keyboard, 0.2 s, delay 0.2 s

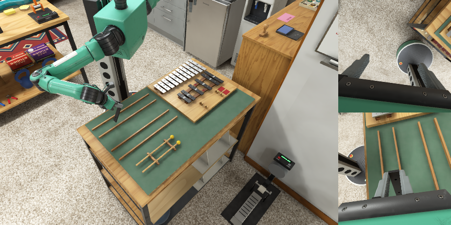R -274 903 838, 45 78 44, 68 1 -73, 23. L 171 743 1654, 0 100 0, -33 0 -94, 110. Base. Camera 1054, 0 76 65, 100 0 0

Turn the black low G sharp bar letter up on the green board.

R> d14 s11 i6 l6 x10
